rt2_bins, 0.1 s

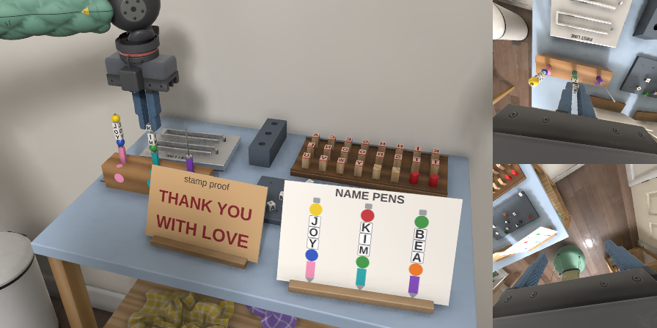R 718 -254 328, 0 0 -100, 0 -100 0, 110. L 727 385 146, 0 0 -100, 21 -98 0, 11. Camera 154 -184 553, 71 46 -54, 52 -85 -3

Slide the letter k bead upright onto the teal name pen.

0 128 128 128 128 128 128 0 127 128 127 128 128 128 255
